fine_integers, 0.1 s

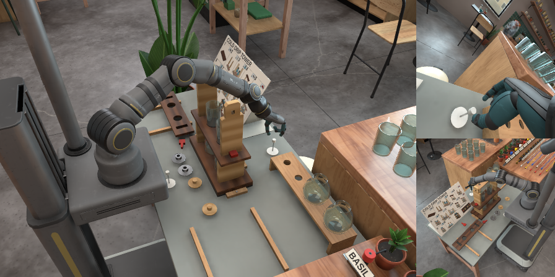R 647 94 101, 0 0 -100, 87 -50 0, 20, tips 13 17 104, 13 62 105, 5 37 63. Base. Camera 72 -788 1011, 24 70 -67, 94 -34 -3
64706,9356,10104,27176,15738,74,2025,1272,1668,10422,1297,6234,10532,509,3673,6267,0,0,0

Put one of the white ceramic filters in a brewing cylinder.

64662,9327,9502,27174,15742,67,2045,1288,1706,10441,1274,6230,10463,503,3675,6278,-5,4,0
